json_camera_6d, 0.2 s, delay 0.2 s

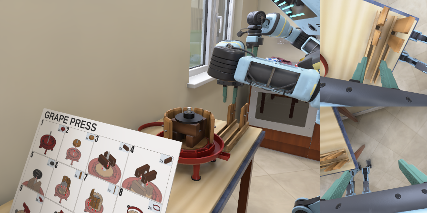R 494 -254 1245, 1 95 31, 57 -26 78, 110. L 315 -29 1050, 2 95 30, 87 14 -48, 30. Base. Camera 1264, -1 -95 -31
{"right": {"position": [0.494, -0.254, 1.245], "rotation": [-0.821, -0.169, 0.545, 0.571, -0.261, 0.779], "gripper": 0.110}, "left": {"position": [0.315, -0.029, 1.050], "rotation": [0.499, -0.272, 0.823, 0.867, 0.139, -0.479], "gripper": 0.030}, "base": [0.000, 0.000, 0.000]}

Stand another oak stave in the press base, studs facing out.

{"right": {"position": [0.493, -0.254, 1.245], "rotation": [-0.821, -0.169, 0.545, 0.571, -0.260, 0.779], "gripper": 0.110}, "left": {"position": [0.336, -0.029, 1.095], "rotation": [0.559, -0.267, 0.785, 0.829, 0.161, -0.536], "gripper": 0.030}, "base": [0.000, 0.000, 0.000]}
